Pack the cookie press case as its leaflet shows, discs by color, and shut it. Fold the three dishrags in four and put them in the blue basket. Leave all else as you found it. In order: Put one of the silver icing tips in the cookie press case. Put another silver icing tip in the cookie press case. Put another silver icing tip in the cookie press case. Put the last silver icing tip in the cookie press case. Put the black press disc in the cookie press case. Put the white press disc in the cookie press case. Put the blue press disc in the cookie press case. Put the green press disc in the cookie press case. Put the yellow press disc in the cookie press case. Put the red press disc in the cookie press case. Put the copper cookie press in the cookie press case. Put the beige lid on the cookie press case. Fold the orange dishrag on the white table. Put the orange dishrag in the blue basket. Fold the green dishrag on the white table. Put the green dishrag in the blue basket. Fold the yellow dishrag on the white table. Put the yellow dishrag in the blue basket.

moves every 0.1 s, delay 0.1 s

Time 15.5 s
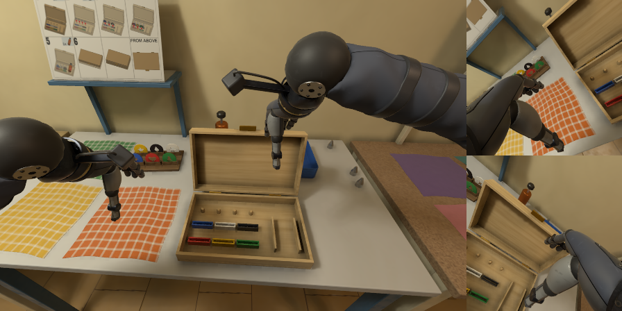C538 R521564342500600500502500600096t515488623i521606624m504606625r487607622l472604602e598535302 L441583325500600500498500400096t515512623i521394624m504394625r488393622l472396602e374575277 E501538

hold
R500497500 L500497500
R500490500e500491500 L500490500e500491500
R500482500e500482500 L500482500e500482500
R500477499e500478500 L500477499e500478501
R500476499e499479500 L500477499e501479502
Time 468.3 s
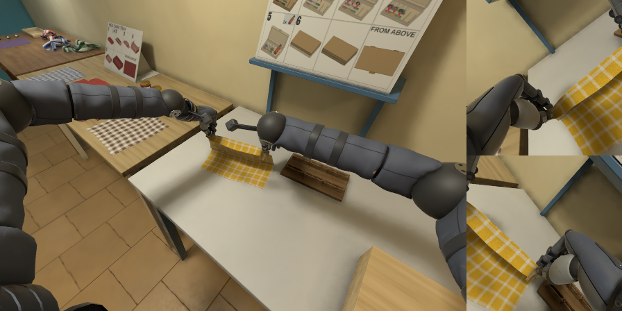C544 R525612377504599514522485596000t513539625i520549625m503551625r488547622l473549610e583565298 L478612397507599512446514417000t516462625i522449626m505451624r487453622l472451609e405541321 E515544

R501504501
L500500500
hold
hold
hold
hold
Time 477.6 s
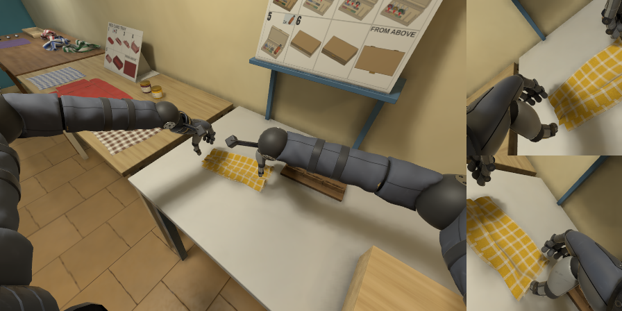C544 R521621366499600504511496599058t515510624i521583625m504583625r488584622l472586609e587568296 L470618387505600507448508415050t515486624i521420625m504420625r487420622l473418609e397544315 E515544

R487496494500485500500 L472482497505498496500
R485496493499484500500e502495500 L470483495505497496500
R485496493499485501500e502494500 L471483494506497496500
R485497492500485501500 L473485493507495497500
R485497492500484500500 L475487492508493497500
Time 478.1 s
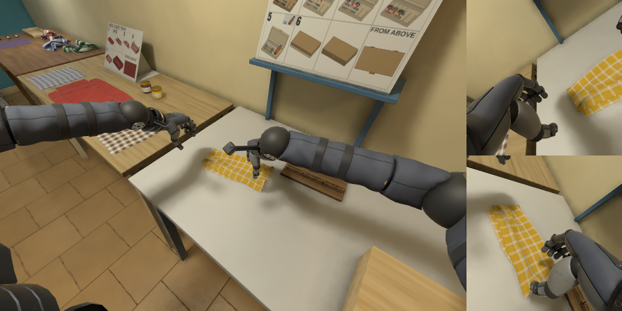C544 R513619362498600503483497598058t515510624i521583625m504583625r488584622l472586609e589567295 L455608385512598519454522414050t515486624i521420625m504420625r487420622l473418609e382546302 E515544

R485497492500484500500 L477489490508493497500
R484497491500485501500 L478490489508492497500
R484498491500485501500 L478490489509492497500
R485499492500485500500 L479490489509492497500
R485499492499485500500 L481492489507493497500
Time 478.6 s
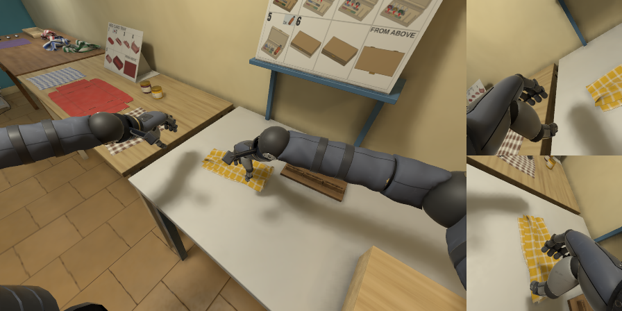C544 R504618357497600502454497589058t515510624i521583625m504583625r488584622l472586609e588567296 L443602380513592537469539413050t515486624i521420625m504420625r487420622l473418609e372552286 E515544

R485499491499484500500 L485493491506494498500
R485499491500484500500e495497503 L489495494505496499500
R484500491500485500500e494497503 L492496496503497499500
R484501491500485500500e493499503 L496498497
R483501490500485500500
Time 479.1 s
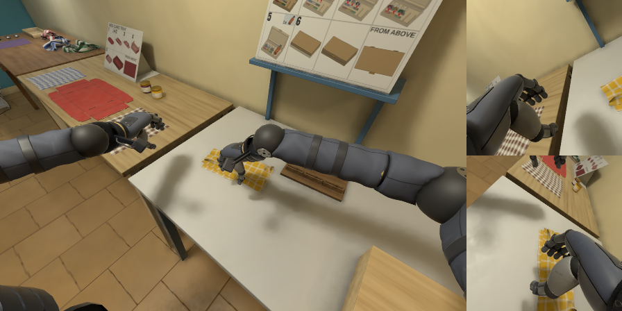C544 R495618352497600501430498571058t515510624i521583625m504583625r488584622l472586609e585565297 L437599377513589545477546414050t515486624i521420625m504420625r487420622l473418609e368553279 E515544

R483501489499485500500 L500500500501500500500
R483501490499485500500
R482500490500484500500
R482500489500485500500
R485500491500487500500 L500500500
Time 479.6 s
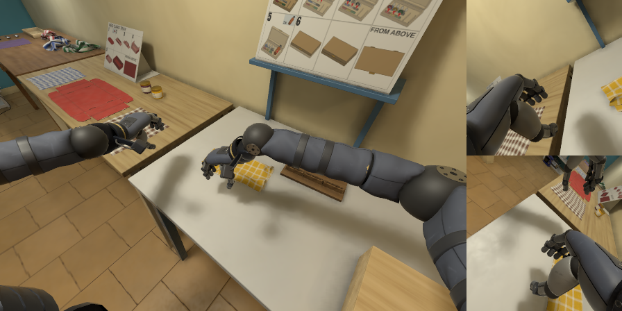C544 R486618346498600499412498548058t515510624i521583625m504583625r488584622l472586609e579567299 L437599377513588545477547415050t515486624i521420625m504420625r487420622l473418609e368553278 E515544

R488500493500489500500
R490501494500491500500
R493501495499494500500
R497500498499497500500
hold
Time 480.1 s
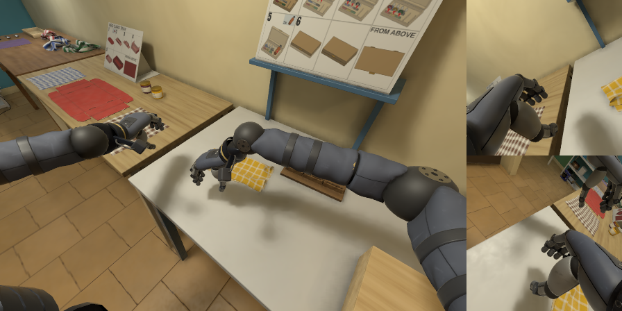C544 R481618344498600498406499534058t515510624i521583625m504583625r488584622l472586609e575568300 L437599377513588545477547415050t515486624i521420625m504420625r487420622l473418609e368553278 E515544

hold
B501500500
B509500497
B523500491
B537499485
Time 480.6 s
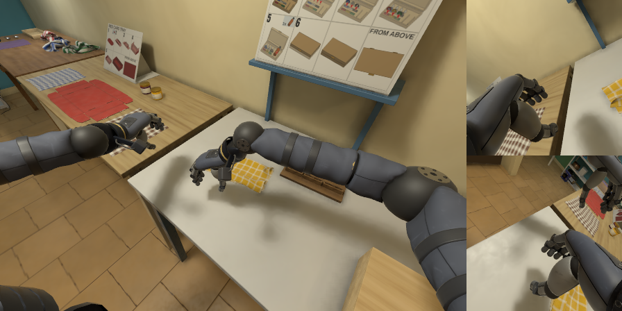C543 R481618344498600499406499534058t515510624i521583625m504583625r488584622l472586609e576569302 L437599377513588546477548415050t515486624i521420625m504420625r487420622l473418609e369554280 E515544

B548499480
B553499479
B551499480
B544499483
L499498497500500500500 B532499488
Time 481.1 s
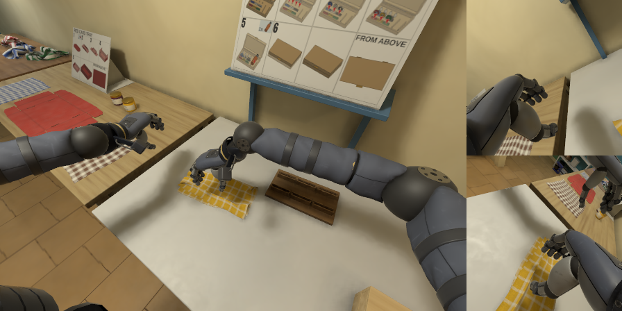C544 R481618343498600498406499535058t515510624i521583625m504583625r488584622l472586609e575568299 L437600376513588545477547415050t515486624i521420625m504420625r487420622l473418609e368553278 E515544

B516500495
R499498496501500500500
hold
hold
hold
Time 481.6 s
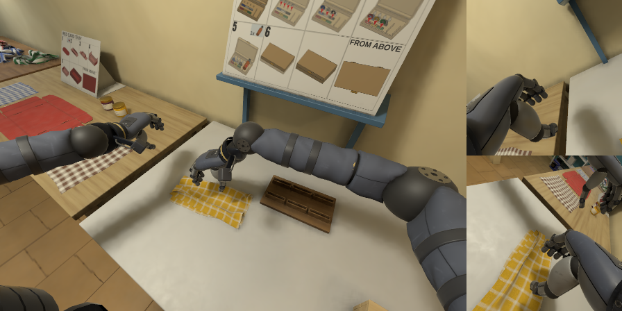C543 R481618344498600499406499534058t515510624i521583625m504583625r488584622l472586609e575569301 L437599377513588545477547415050t515486624i521420625m504420625r487420622l473418609e369554279 E515544

hold
hold
hold
hold
hold
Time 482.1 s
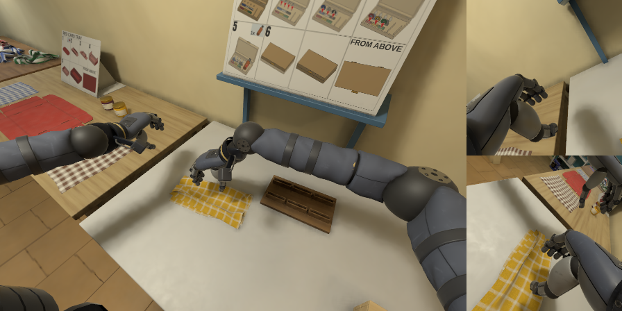C544 R481618344498600499406499535058t515510624i521583625m504583625r488584622l472586609e575568300 L437599377513588545477547415050t515486624i521420625m504420625r487420622l473418609e369553279 E515544

R500504502
R498507502500499500500
R497511502500498500500
R497514504500498499500
R497519505500498499500
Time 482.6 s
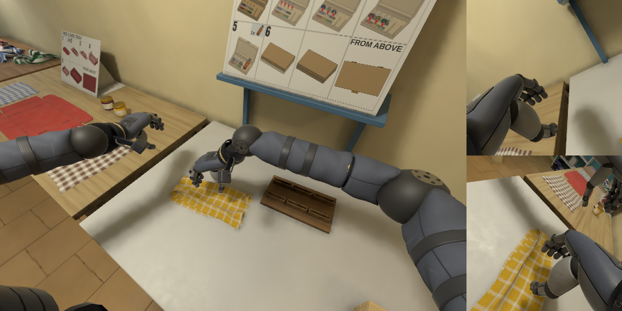C544 R480622345498600498406499533058t515510624i521583625m504583625r488584622l472586609e574570300 L437599377513588545477547415050t515486624i521420625m504420625r487420622l473418609e368553278 E515544

R496522504500498500500
R497520503
R499517502
R500513501
R500509500
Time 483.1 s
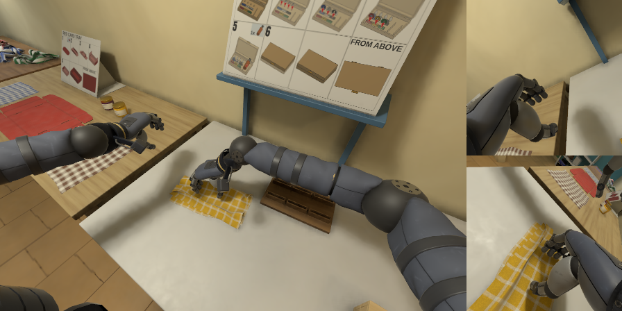C544 R479633346499600498405499531058t515510624i521583625m504583625r488584622l472586609e569577299 L437600377513588545477547415050t515486624i521420625m504420625r487420622l473418609e368553278 E515544

R500504500
hold
hold
R500500499
R500504499
R500508500
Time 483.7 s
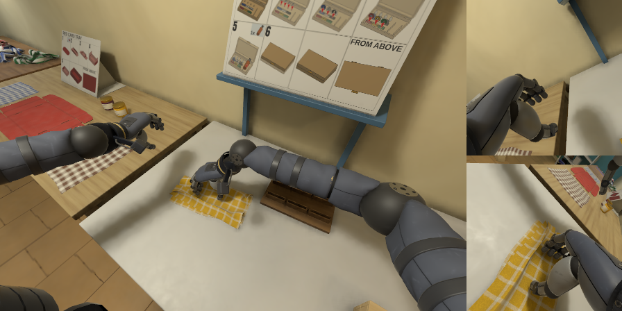C544 R479635346499600498405499531058t515510624i521583625m504583625r488584622l472586609e569578299 L437600377513588545477547415050t515486624i521420625m504420625r487420622l473418609e368553278 E515544

R500507500
R500505500
R501506500
R501506500m500501501
hold
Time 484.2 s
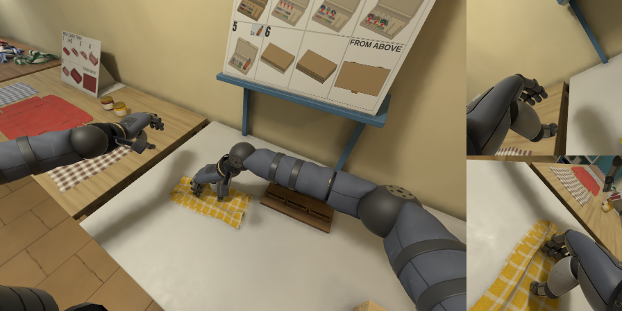C544 R478636347499600499405499531058t515510624i521583625m504583625r488584622l472586609e568579299 L437599377513588545477547415050t515486624i521420625m504420625r487420622l473418609e368553279 E515544

hold
Ri501500500
hold
Rt500501501
Rm501502501
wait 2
Rt501502500
Rm500502501
Rt500503500i499496500m500497500r500496500l500497500
Rt500504500i499495500m500495500r500495500l500496500
Ri500495500r500495500l500496500
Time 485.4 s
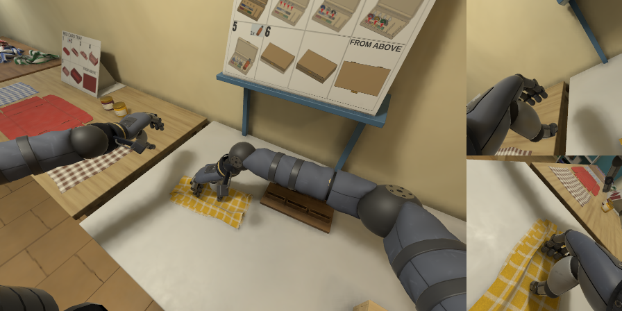C544 R478636347499600499405499531056t515510625i521580625m504581625r488581622l472583609e568579299 L437599377513588545477547415050t515486624i521420625m504420625r487420622l473418609e368553279 E515544

Ri500495500m500495500r500495500l500496500
R501506500t500505500i500495500m500495500r500495500l500496500
Ri500495500m500495500r500495500l500496500
Ri500495500m500495500r500494500l500496500
Rt500501500i500495500m500495500r500494500l500496500
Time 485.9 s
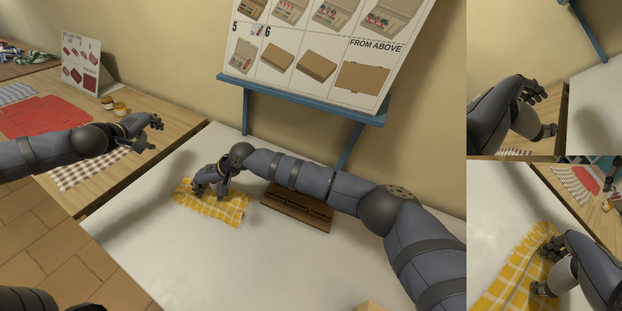C544 R478636347499600499405499531048t514511625i521573626m504574625r488573622l472577609e568579299 L437599377513588545477547415050t515486624i521420625m504420625r487420622l473418609e368553279 E515544

Ri500494500m500495500r500494500l500496500
Ri500494500m500496500r500494500l500496500
Ri500494500m499496500r500494500l500496500
Ri500494500m499496500r500494500l500495500
Ri500494500m500496500r500494500l500495500
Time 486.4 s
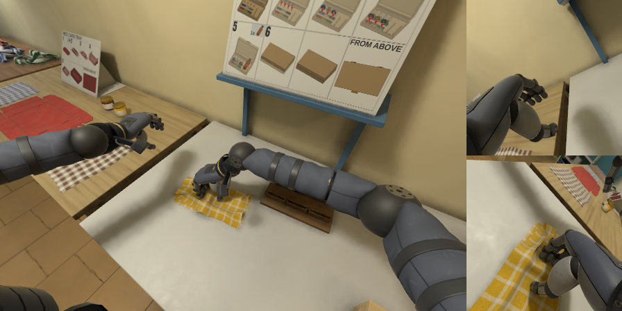C544 R478636347499600499405499531042t514510625i521565626m504567625r488563622l472571609e568579299 L437599377513588545477547415050t515486624i521420625m504420625r487420622l473418609e368553279 E515544

Rt501501500i500494500m500496501r500494500l500495500
Ri500494500m500496501r500494499l500494500
R502507500i500493500m500495500r500494499l501494500
Ri500493500m500495500r500494500l501494500
Ri500493499m500495500l500494500
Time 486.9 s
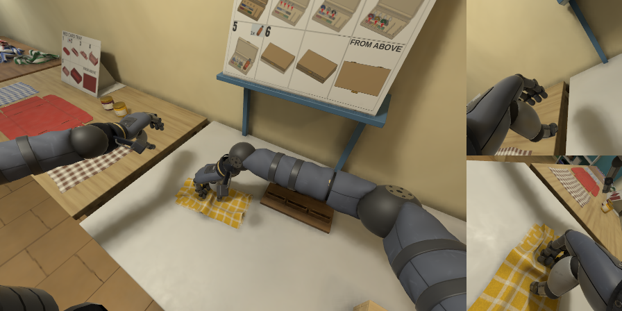C544 R478636347498600499405498531034t514509624i521557626m504560625r488554621l473562610e568579299 L437599377513588545477547415050t515486624i521420625m504420625r487420622l473418609e368553279 E515544

R503506500i500492499m500495500r500495500l500494500
Ri500493499m500495500r500495500l500494500
R502506500i500494499m500495500r500495500l500494500
Rm500495500l500494500
Rm500496500l500495500
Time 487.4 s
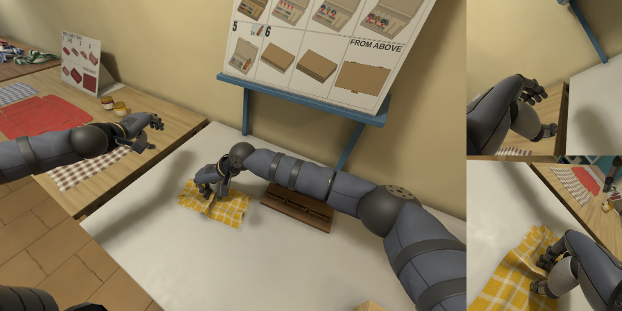C544 R478636347499600499405499531024t515510624i521547625m504551625r488547622l472552610e568579299 L437599377513588545477547415050t515486624i521420625m504420625r487420622l473418609e368553279 E515544

Rm500496501
R502506500500500500500t501514499m501500500
Rt502526497i499494498m500498499
Rt502536492i498488494m500495497
Rt503534491i498486493m500493497
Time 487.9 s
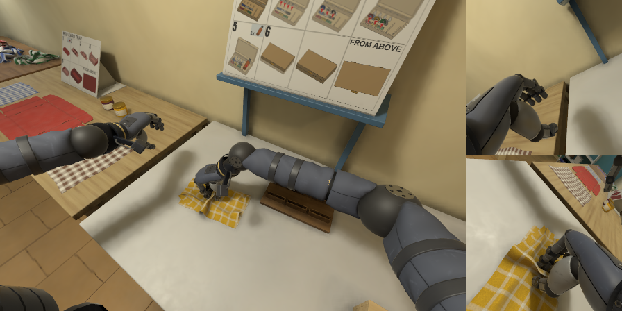C544 R478637346499600499405500531002t516528623i521544623m504547624r488547622l472549610e568579299 L437599377513588545477547415050t515486624i521420625m504420625r487420622l473418609e368553279 E515544

Rt502526491i498489494m501492497
Rt502526492
hold
Rm499494497
R500506500t502525491
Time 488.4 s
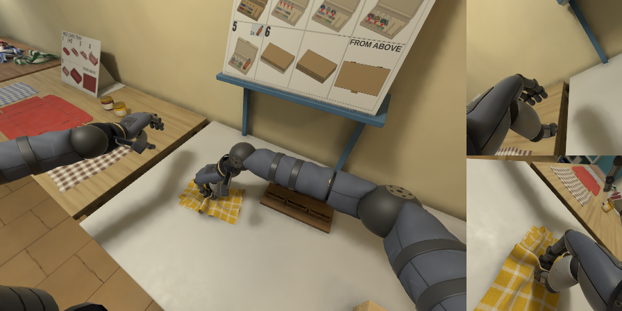C544 R478637346499600499405499531000t516530623i521546624m505545624r488547622l472549610e568579299 L437599377513588545477547415050t515486624i521420625m504420625r487420622l473418609e368553279 E515544

Ri498486493
Rt502526491
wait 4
Rt502526490
hold
hold
hold
R501505500
hold
R501506501
hold
hold
hold
R501505500
hold
hold
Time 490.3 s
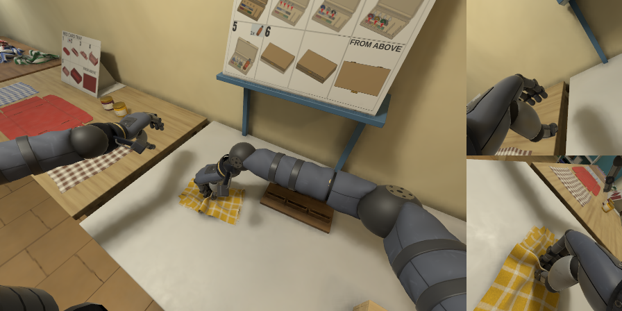C544 R478636346499600499405499531000t516531623i521546624m503545624r488546622l472549610e568579299 L437599377513588545477547415050t515486624i521420625m504420625r487420622l473418609e368553279 E515544

R500500500
R501498501
R501494501
R501488500
R500483499
R500481499
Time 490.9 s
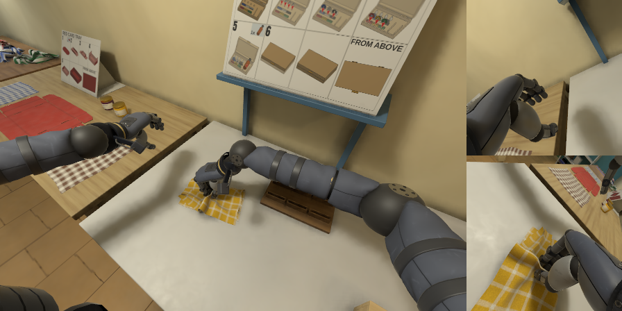C544 R479633346499600499405499531000t516531623i521546624m503545624r488546622l472549610e569577299 L437599377513588545477547415050t515486624i521420625m504420625r487420622l473418609e368553278 E515544

R500480500
R500480500
R500480500
R500480500
R500480500
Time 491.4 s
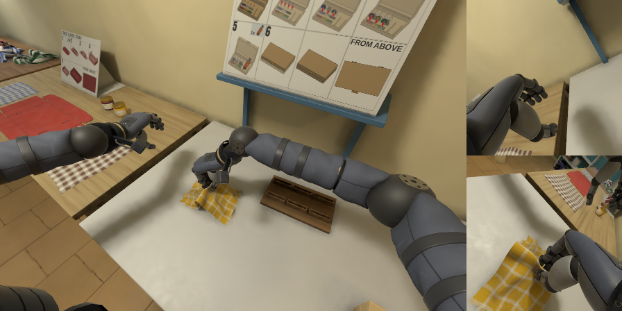C544 R479622346499600499405499531000t516531623i521546624m503545624r488546622l472549610e570572300 L437599377513588545477547415050t515486624i521420625m504420625r487420622l473418609e368553278 E515544

R500480500e501486503
R500480500
R500481500
R500480500
R500480499
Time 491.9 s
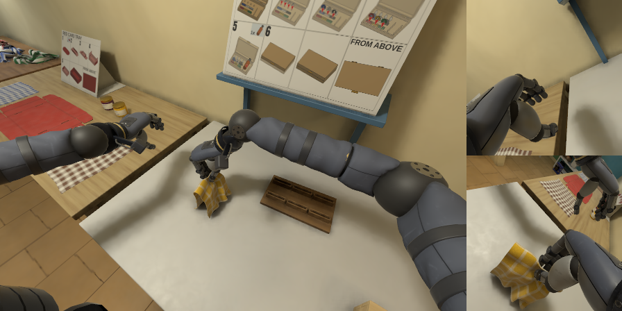C544 R479611346499600499405499531000t516531623i521547624m503545624r488546622l472549610e571565301 L437599377513588545477547415050t515486624i521420625m504420625r487420622l473418609e368553278 E515544

R500480499
R500481500
R500483500
R500485500
R500489500
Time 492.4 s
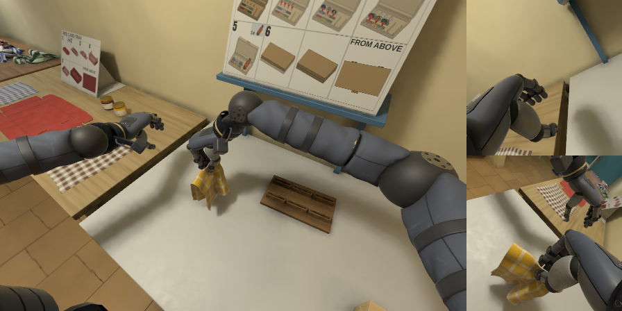C544 R479601346499600499405499531000t516531623i521547624m503545624r488546622l472549610e571561302 L437599377513588545477547415050t515486624i521420625m504420625r487420622l473418609e368553278 E515544

R500493500
R500496500
hold
hold
hold
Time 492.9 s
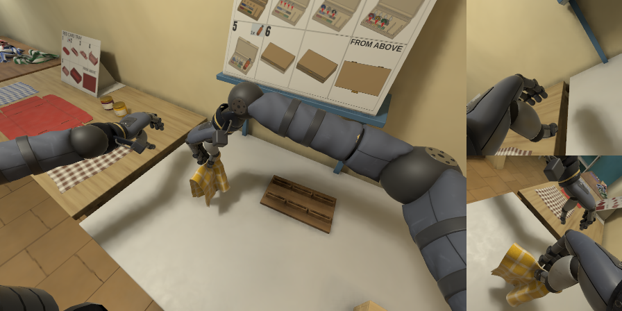C544 R478598346499600498405499531000t516531623i521547624m503545624r488546622l472549610e571559302 L437599377513588545477547415050t515486624i521420625m504420625r487420622l473418609e368553278 E515544

hold
hold
hold
hold
hold
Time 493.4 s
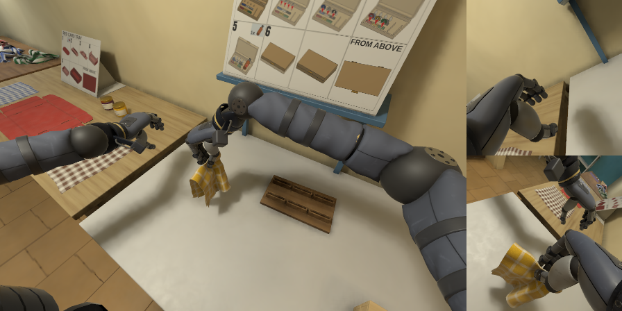C544 R478598346499600499405499531000t516531623i521547624m503545624r488546622l472549610e571559302 L437599377513588545477547415050t515486624i521420625m504420625r487420622l473418609e368553278 E515544

hold
hold
hold
hold
hold
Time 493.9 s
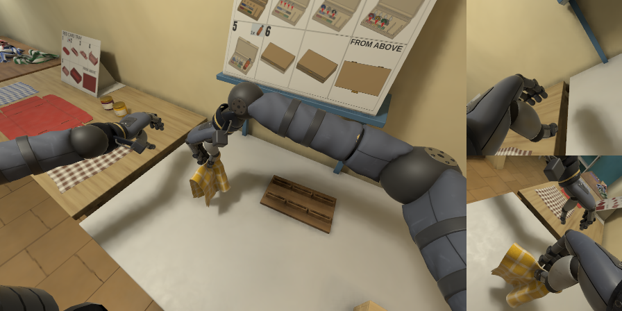C544 R478598346499600499405499531000t516531623i521547624m503545624r488546622l472549610e571560302 L437599377513588545477547415050t515486624i521420625m504420625r487420622l473418609e368553278 E515544

hold
hold
hold
hold
E488499
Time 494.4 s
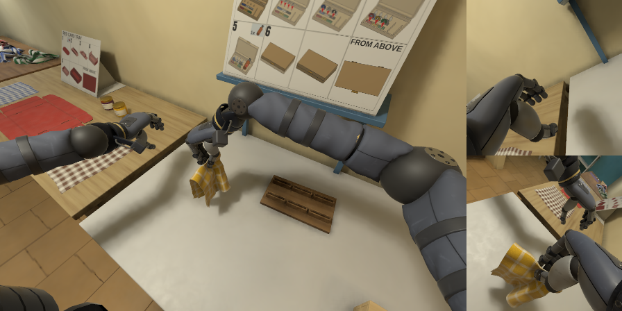C544 R478598346499600499405499531000t516531623i521547624m503545624r488546622l472549610e571560302 L437599377513588545477547415050t515486624i521420625m504420625r487420622l473418609e368553278 E515544

E462496
E428492
E396489
E374487
E364486
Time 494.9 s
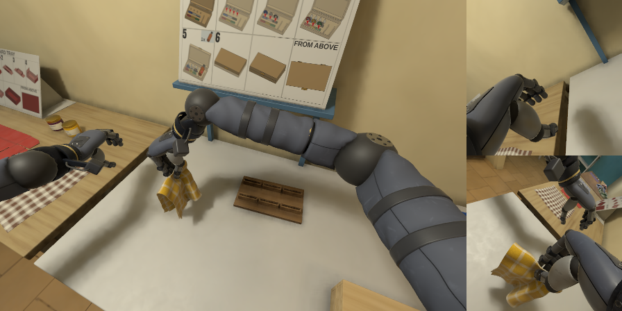C542 R443598333499600498400499499000t516531623i521547624m503545624r488546622l472549610e544560321 L393600349498588547505547412050t515486624i521420625m504420625r487420622l473418609e360554234 E496542

E368486
E387488
E417491
hold
hold
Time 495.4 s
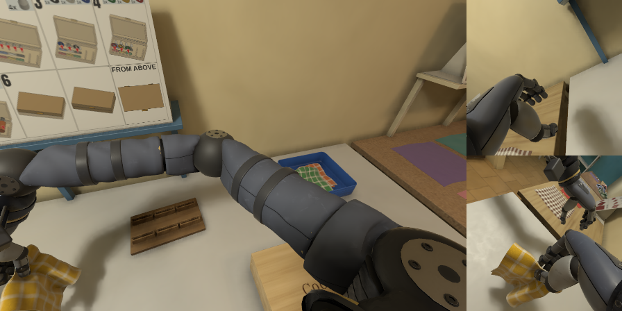C538 R393600280500600498419499441000t516531623i521547624m503545624r488546622l472549610e483561329 L344601264471588537556547431050t515486624i521420625m504420625r487420622l473418609e384555151 E461538

hold
hold
hold
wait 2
R506499504500501500500
R513498509500503500500e512496512
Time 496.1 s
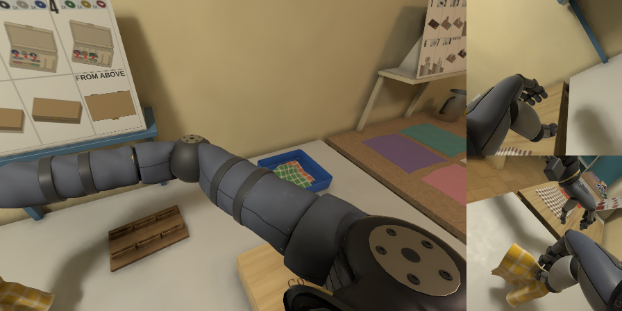C538 R391600276501600498422499437000t516531623i521547624m503545624r488546622l472549610e480562330 L343602258469588535559547434050t515486624i521420625m504420625r487420622l473418609e388556147 E458538

R519497514500505500500e519493518
R525497518500507500500e524494521
R531496522500508500500e531496524
R535494525500509500500e537497525
R538495527500510499500e539498523
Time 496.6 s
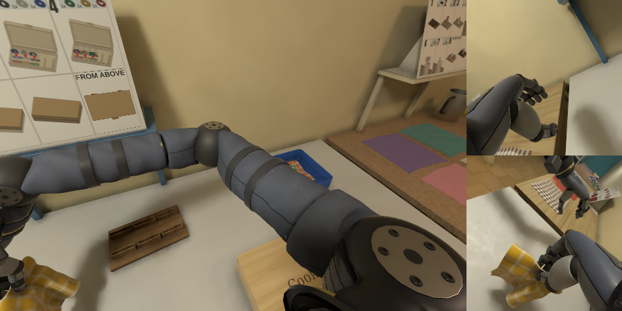C538 R405598286500600498415499447000t516531623i521547624m503545624r488546622l472549610e495559342 L343601258469588535559547434050t515486624i521420625m504420625r487420622l473418609e388555146 E458538

R538495527500510499500e539496520
R537496527501510499500e541496518
R537495527501510499500e541496515
R537495526500510499500e543495513
R537495526500510500500
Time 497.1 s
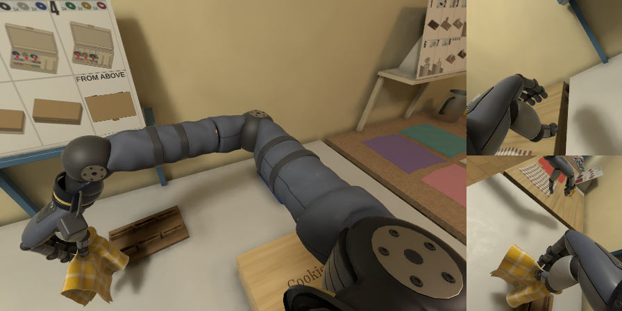C538 R425596301500600499406500465000t516531623i521547624m503545624r488546622l472549610e518557351 L343602258469588535559547434050t515486624i521420625m504420625r487420622l473418609e388556147 E458538

R537495527500510500500
R537495527500510499500
R537495526500510499500
R536495526501510499500
R537495527501510499500e546495496
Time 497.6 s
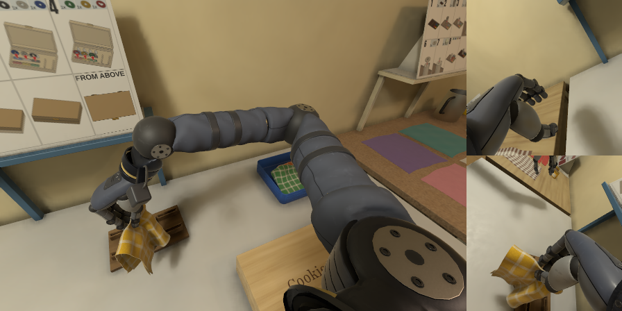C538 R446593315500600499401500484000t515531623i521547624m503545624r488546622l472549610e544556353 L343602258469588535559547434050t515486624i521420625m504420625r487420622l473418609e387555146 E458538

R537495526500510499500e548495494
R538496525500510499500e547498490
R539497524500511499500e546498486
R540498522500511499500e545497483
R540498521500511498500
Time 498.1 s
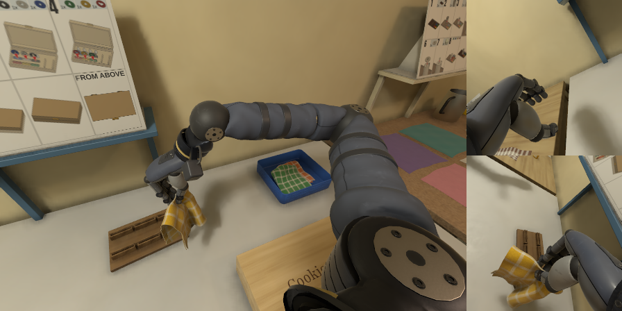C538 R467591329500600500400500505000t515531623i521547624m503545624r488546622l472549610e571554347 L343602258469588535559547434050t515486624i521420625m504420625r487420622l473418609e387555146 E458538

R540499520499512498500
R541500519499512498500
R541500519499512497500
R542500519499512497500
R542500518500512498500
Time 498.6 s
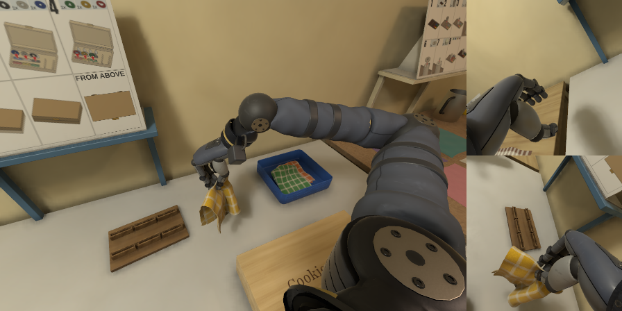C538 R487590339503600498403504525000t515531623i521546624m503545624r488546622l472549610e589554336 L343602258469588535559547434050t515486624i521420625m504420625r487420622l473418609e387556146 E458538

R541500518500512498500
R541500519499512498500
R542500519499512497500
R542500518499512497500e520501472
R541500518499512498500e518503472
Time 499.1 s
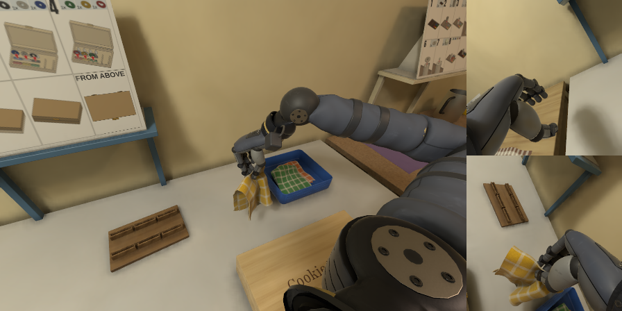C538 R513590351507600495413508548000t515531623i521546624m503545624r488546622l472549610e607553315 L343602258469588535559547434050t515486624i521420625m504420625r487420622l473418609e387556146 E458538

R542500517499513498500e516502472
R543501516499515497500e514500473
R543501514499515497500e512501475
R544501512498514498500
R544502510498515498500
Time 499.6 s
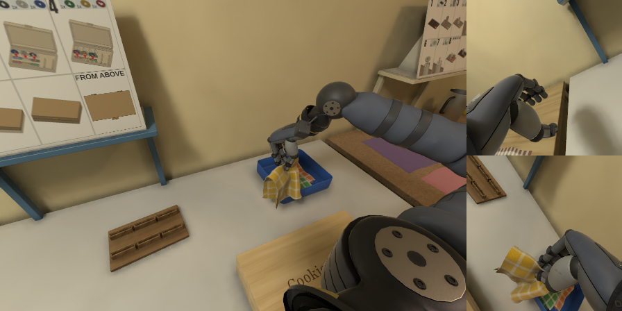C538 R537591359508599491429512569000t514531623i521546624m503545624r488546622l472549610e615554300 L343602258469588535559547434050t515486624i521420625m504420625r487420622l473418609e387555146 E458538

R544503509497516497500
R541503508497516497500
R538503507497516498500
R534505506498515498500
R531507506498513497500e502500491
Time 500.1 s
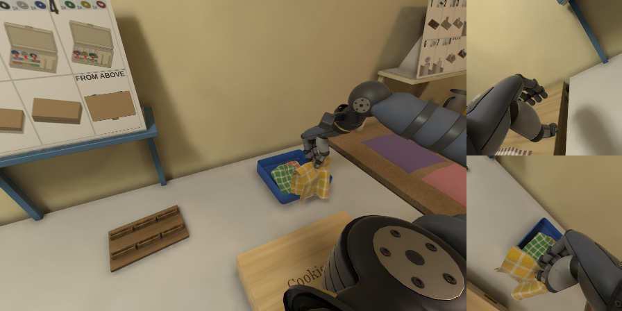C538 R560593363508598483453519586000t514531623i521546624m503545624r488546622l472549610e618552289 L343602258469588535559547434050t515486624i521420625m504420625r487420622l473418609e387555146 E458538

R528510506497508498500
R525514506497503499500
R519515504
R511513502499500499500
R505507501
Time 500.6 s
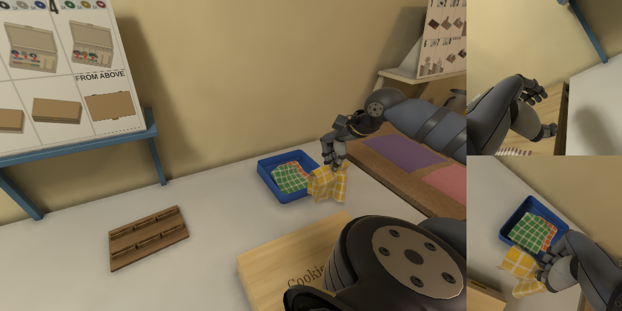C538 R573599366508597478463524590000t514531623i521546624m503545624r488546622l472549610e618552286 L343602258469588535559547434050t515486624i521420625m504420625r487420622l473418609e387555146 E458538

R501502501500500499500
hold
hold
hold
hold
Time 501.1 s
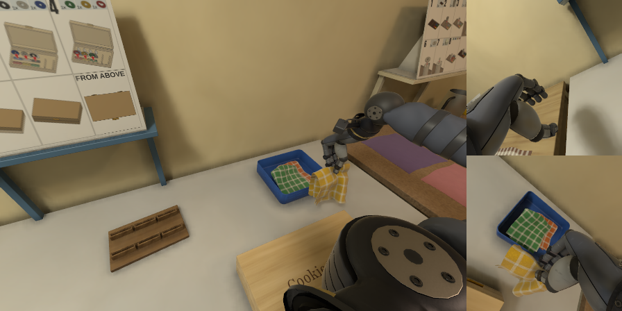C538 R574601366509597478463524590000t514531623i521546624m503545624r488546622l472549610e618552287 L343602258469588535559547434050t515486624i521420625m504420625r487420622l473418609e387556146 E458538

hold
hold
hold
hold
hold
